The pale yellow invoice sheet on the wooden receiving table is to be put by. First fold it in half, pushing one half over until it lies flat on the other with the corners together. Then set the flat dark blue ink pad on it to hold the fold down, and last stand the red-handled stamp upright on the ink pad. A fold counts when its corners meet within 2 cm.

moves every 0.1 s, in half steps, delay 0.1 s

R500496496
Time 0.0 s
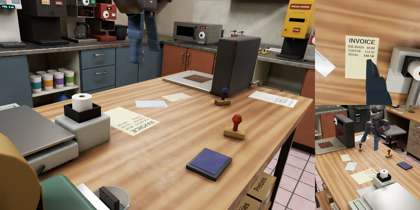C521 R488540427500600500461500408116e519435384

R500500500500506500500
R496508504500516502493
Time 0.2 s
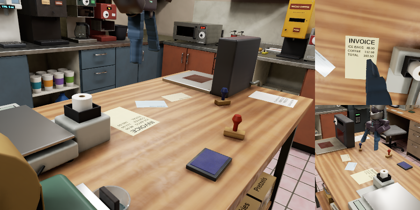C521 R488540427500600500461500408116e519435384

R491518509500530504500
R489528513499542506487
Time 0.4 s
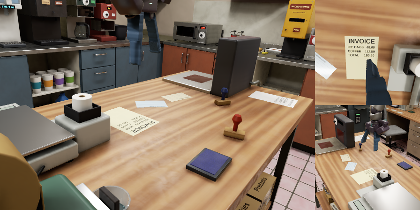C521 R487541428499600500453499412116e518436385

R486536517499550508500
R484536516499554508481
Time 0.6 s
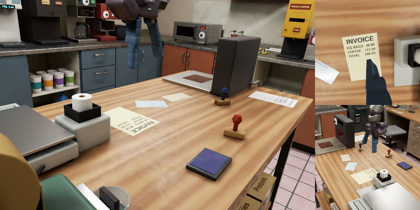C521 R486545430497600499439497421113e518440386

R484538518499556508500
R484538518501556508494
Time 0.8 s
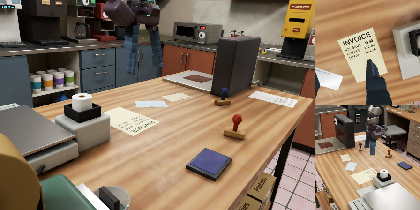C521 R484550432494600499423495436097e517445388

R484540518501556508500
R484538516499556508495
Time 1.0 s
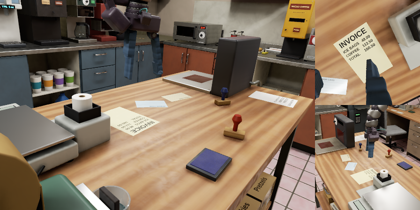C521 R482554435491600500411492454091e516450389

R486538517499556508500
R484538520501556508494
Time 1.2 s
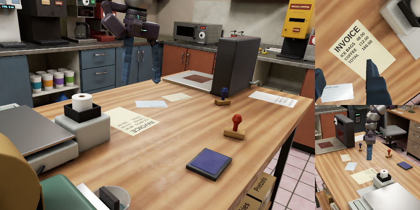C521 R480559437489599501404490474086e515455389

R482536518501556508500
R486540519501556506495
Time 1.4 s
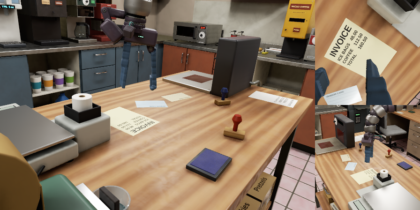C521 R478564440487599503401487495080e514460389

R484538520501556508500
R484536522501556508497
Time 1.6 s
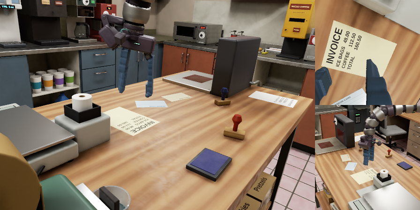C521 R476568442486599506403485516075e513466389

R486544521501554508500
R481546524501548508500
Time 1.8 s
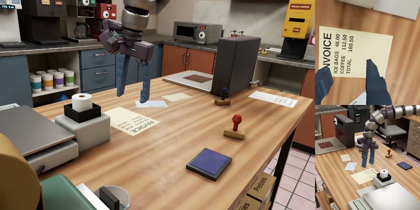C521 R475573444485598508409483537072e511472389

R484544522501536506500
R486536519502524504500
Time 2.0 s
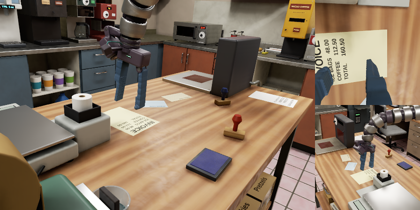C521 R472579447484598510417481552072e510479389

R493522511502514502500
R496506502e499496510
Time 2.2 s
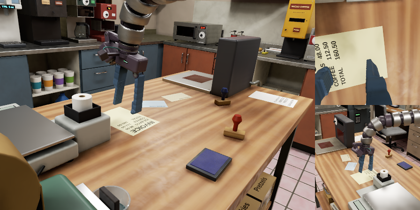C521 R471582449484598512421480558072e509486390

hold
hold
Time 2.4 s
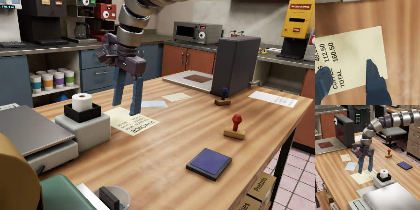C521 R471583450484598512422480559072e509486391

hold
hold
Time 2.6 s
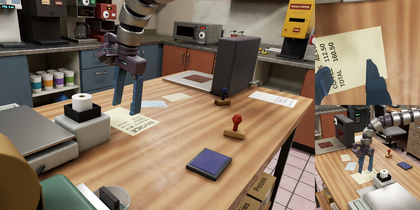C521 R471583450484598512422479559072e509484391

hold
R504494496
hold
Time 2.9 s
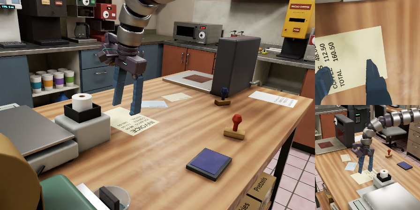C521 R471583450483598512422479559072e510484391

hold
hold
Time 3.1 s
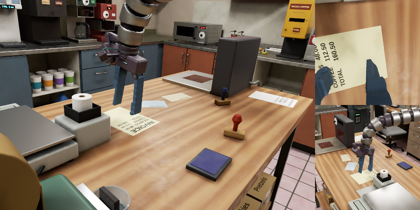C521 R471583450483598512422479559072e510484391

hold
R502498496
R501512492
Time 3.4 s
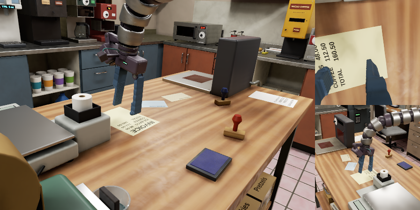C521 R471583450483598512422479559072e510484391

R497530490500498498500
R497540490
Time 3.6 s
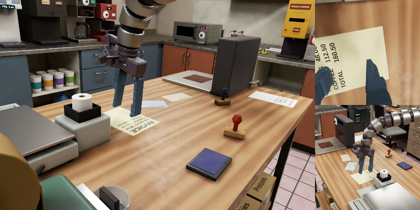C521 R471585449484598512422480559072e510484391

R497536494
R498522496500500500500
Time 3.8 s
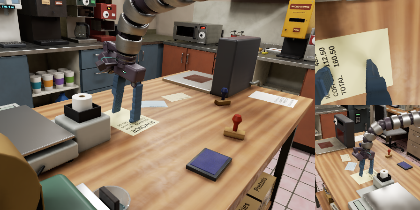C521 R470590448485598512421481558072e509489391

R498520498
R498514498
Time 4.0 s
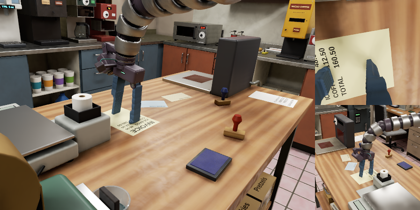C521 R470591448486599511421483558071e508492391

R500512498
R507514493502500504500
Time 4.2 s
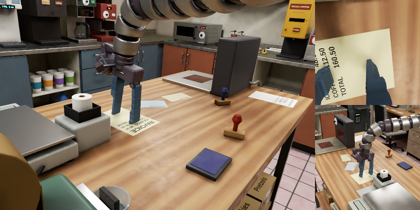C521 R470591448487599510420484558071e508495391

R516516486500502502500
R524518482500502500500
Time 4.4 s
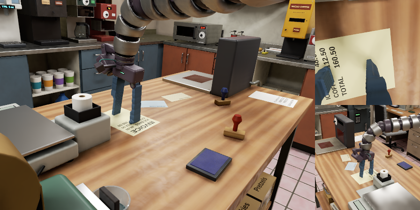C521 R471591447488599509420485558071e508495391

R528518479498500498500
R526518479498500498500
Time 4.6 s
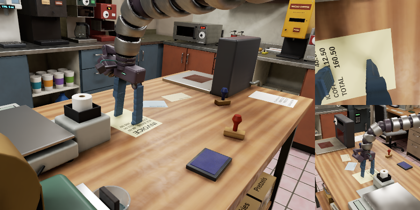C521 R474592445491599507420488559071e508494391

R522516484500500500500
R515512490502500502500
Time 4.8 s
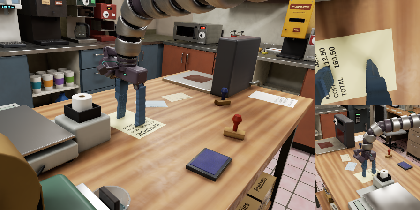C521 R476592443494600505420492559071e508494391

hold
hold
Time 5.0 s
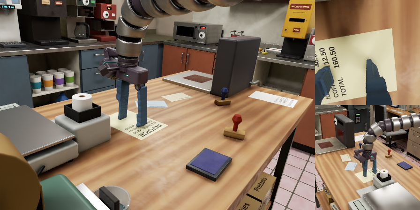C521 R477593442494600505420493559071e508493391

R502510500
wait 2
R502510500504500504500
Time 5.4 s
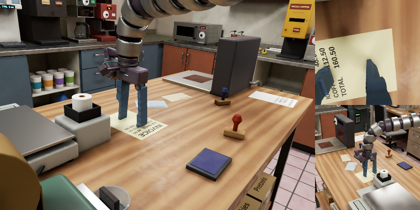C521 R477593442494600505420493559071e508493391

R502510500502500504495e507490509
Re507484509
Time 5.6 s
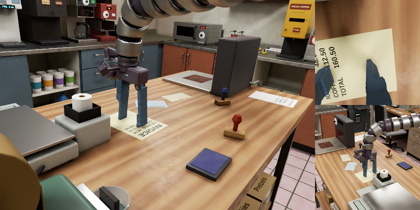C521 R477593442495600504420493559071e508493391

R504510500502500502487
Re504494504
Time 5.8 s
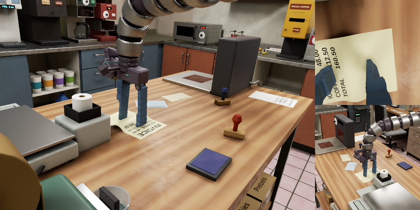C521 R478593442495600504420493559063e509492392

R500510500504500502492
hold
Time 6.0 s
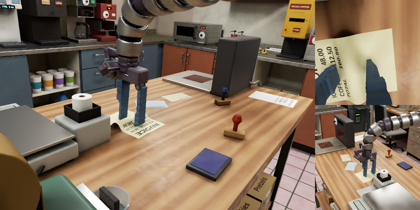C521 R477593442495600504420493559056e509492392

R502510498502500504493
R502510498504500504500
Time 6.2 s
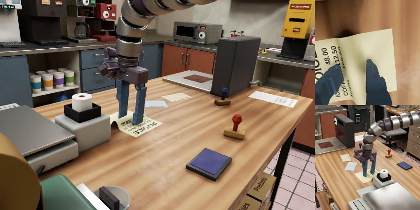C521 R477593442494600505420493559047e508491392

R502510498504500504495
R502510498504500504500
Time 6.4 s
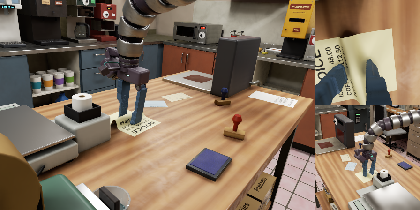C521 R477593442493600506420491559040e509489392

R502510496504500504496
R502510496504500504500
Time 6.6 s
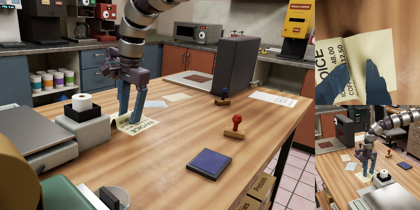C521 R477593443491599507420489559035e509487392

R502510496504500504497
R502510496504500504500
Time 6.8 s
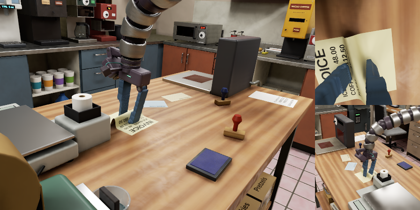C521 R477593443489599508420487559032e510485392

R502510496506500505496
R502510496505500507500
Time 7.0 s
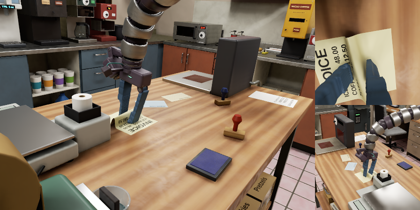C521 R477593443488599510420484559028e511484392

R504510496505500509497
R504510496505500509500
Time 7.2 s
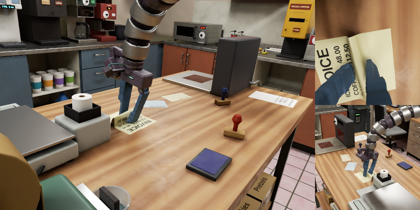C521 R477593443485598512421481558024e512481392

R503510494507500507496
R503510494507500509500
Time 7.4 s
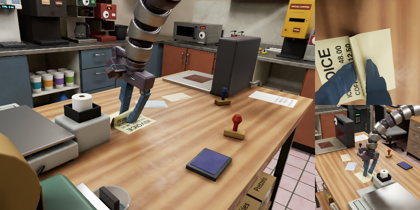C521 R477593443481597514422477558021e514479392

R503510494507500511489
R505508494505500509500
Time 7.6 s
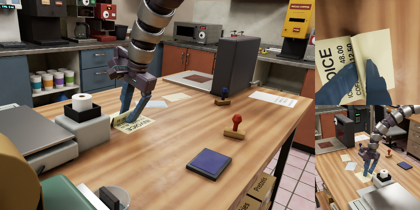C521 R477593443477596517423472557017e516477392

R505506494504500504490
R505504494504500502500
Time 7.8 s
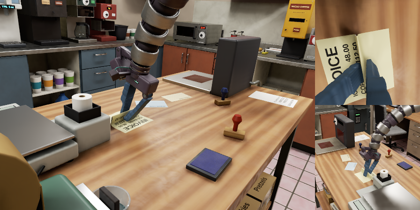C521 R477593443474595519424468556005e518476392

R503500494502500502500
hold
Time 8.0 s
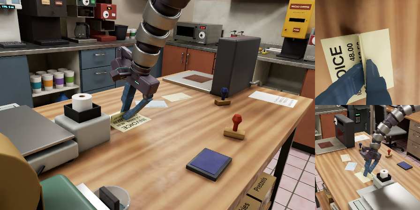C521 R477593443473594520424466556001e519475392

R502500496500500500500
hold
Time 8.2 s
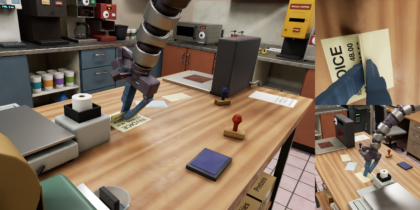C521 R477593443473594520424466556001e519475392

hold
hold
Re499500508
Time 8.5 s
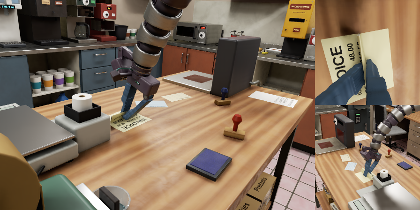C521 R477593443473594520424466556001e519475392

hold
Re501500510
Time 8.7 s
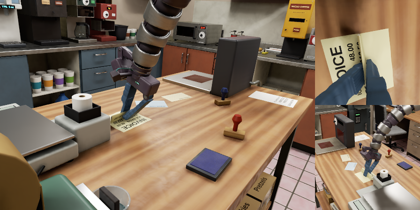C521 R477593443473594521424466556001e519474392

R502500496500500500500
Re505500511
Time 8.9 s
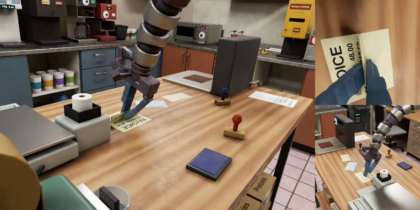C521 R477593443473594521424466556001e520474393

R502500496
hold
